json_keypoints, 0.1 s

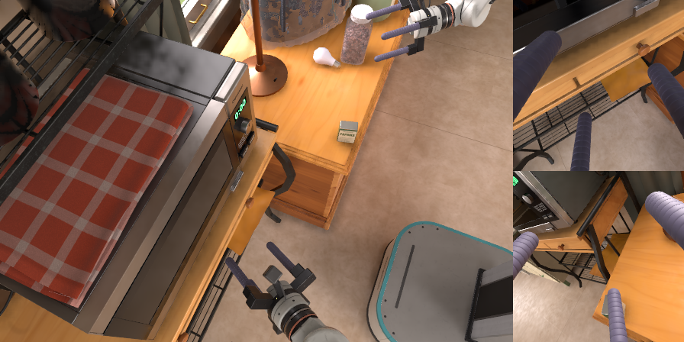R 550 -379 309, 80 59 -15, 60 -76 24, 116. L 613 299 271, 79 -42 -45, -42 -90 9, 96. Camera 481 425 1047, 25 -38 -89, -91 -42 -7
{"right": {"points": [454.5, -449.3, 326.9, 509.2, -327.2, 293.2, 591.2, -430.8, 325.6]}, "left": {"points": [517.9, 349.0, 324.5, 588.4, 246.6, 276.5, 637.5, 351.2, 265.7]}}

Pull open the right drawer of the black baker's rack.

{"right": {"points": [454.3, -449.1, 327.0, 508.9, -327.0, 293.4, 590.9, -430.5, 325.9]}, "left": {"points": [527.1, 308.1, 313.4, 608.3, 219.9, 262.1, 636.8, 316.0, 243.3]}}
